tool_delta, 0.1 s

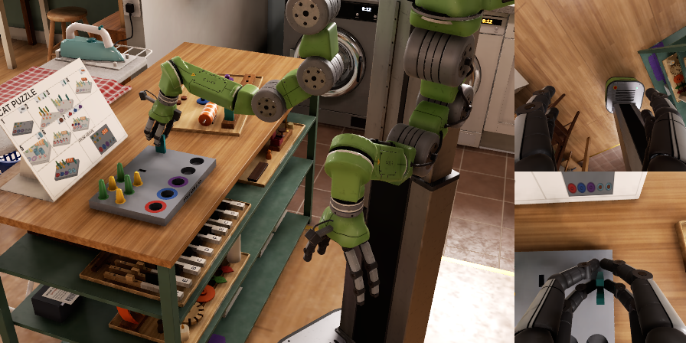R -314 941 1712, -32 94 12, 36 0 93, 0, tips 18 -7 146, 18 7 146, -18 11 147, -18 -11 147. L 163 790 908, 0 100 0, -59 0 81, 126, tips 18 74 147, 18 -74 147, -18 -74 147, -18 74 147. Base. Camera 1016, 0 53 85, 100 -1 0

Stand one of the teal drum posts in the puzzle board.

R500500501500500500526t500486501i500514501m500511499r500489499 L500500500 B500500500
